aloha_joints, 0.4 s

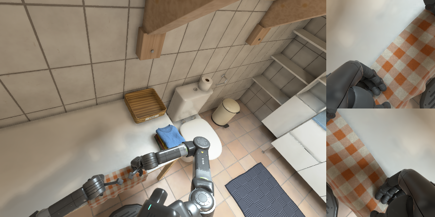R joints 68 46 -81 134 55 -90 71, 319 -125 21, -35 -8 -93, 91 23 -36, 20, tips 15 29 125, 21 64 125, 4 64 126, -12 65 121, -28 66 109. L joints 56 35 -69 131 49 -102 68, 319 85 21, -34 8 -94, -91 23 35, 20, tips 15 -29 124, 21 -64 126, 4 -64 126, -12 -65 121, -28 -66 109. Torso joints 248. Base. Camera 109 90 994, 45 -46 -76, -48 -85 23
[0.983, 0.614, -1.197, 2.293, 0.847, -1.776, 1.194, 0.20, 0.015, -0.029, 0.124, 0.021, -0.064, 0.126, 0.004, -0.064, 0.126, -0.012, -0.065, 0.121, -0.028, -0.066, 0.109, 1.190, 0.804, -1.406, 2.333, 0.956, -1.567, 1.231, 0.21, 0.015, 0.029, 0.125, 0.021, 0.064, 0.125, 0.004, 0.064, 0.126, -0.012, 0.065, 0.121, -0.028, 0.066, 0.109, 0.248, 0.000, 0.000, 0.000]

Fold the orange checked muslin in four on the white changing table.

[0.982, 0.613, -1.199, 2.291, 0.847, -1.776, 1.193, 0.22, 0.015, -0.029, 0.124, 0.021, -0.065, 0.125, 0.004, -0.063, 0.125, -0.012, -0.065, 0.121, -0.028, -0.066, 0.109, 1.190, 0.803, -1.406, 2.333, 0.956, -1.567, 1.231, 0.21, 0.015, 0.029, 0.124, 0.021, 0.065, 0.125, 0.004, 0.065, 0.125, -0.012, 0.065, 0.121, -0.028, 0.066, 0.109, 0.248, 0.000, 0.000, 0.000]
